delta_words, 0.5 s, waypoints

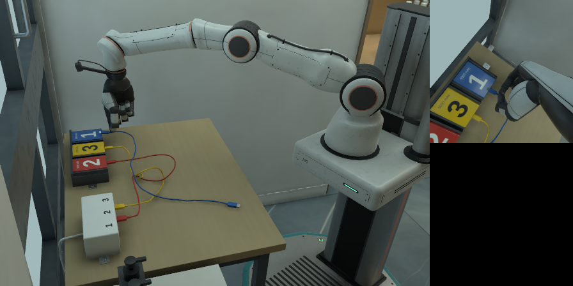R -311 726 1235, 15 82 -55, -24 57 79, 0, tips 24 58 155, 26 74 157, 10 64 88, -14 62 79, -32 60 72. Base. Camera 773, 2 52 85, 100 -4 0

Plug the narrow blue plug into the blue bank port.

R left 1 down 4 away 3 tipaway 3 tipleft 1t502514492i503487492m500500499r500500499l501500500 B500500500
